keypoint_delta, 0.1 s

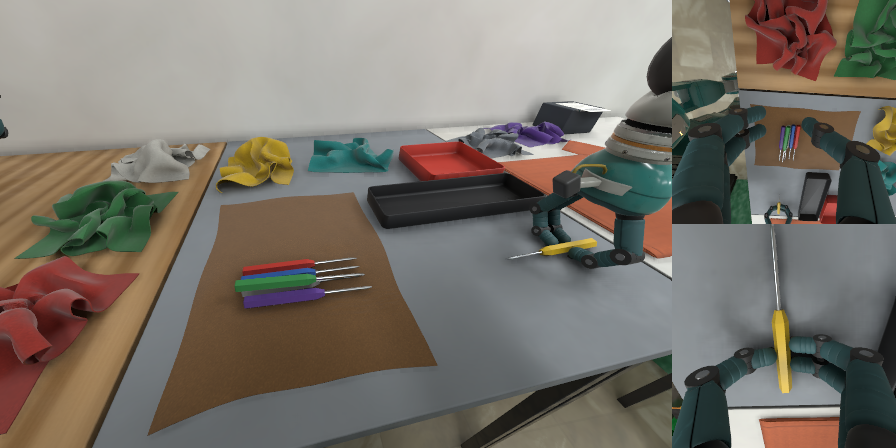R 333 248 254, 0 100 -1, -21 1 98, 12, tips 0 -16 129, 12 13 130, -12 13 130. L -222 38 134, 0 100 -1, -21 1 98, 39, tips 0 29 145, 12 -28 146, -12 -28 146. Base. Head -12 38. Camera 247, 0 61 79, 100 0 0

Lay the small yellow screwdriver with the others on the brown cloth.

R501492500497501511502501488t500502499i500498499m500498499 L500500500499500505501500496t500500500i500500500m500500500 B500500500
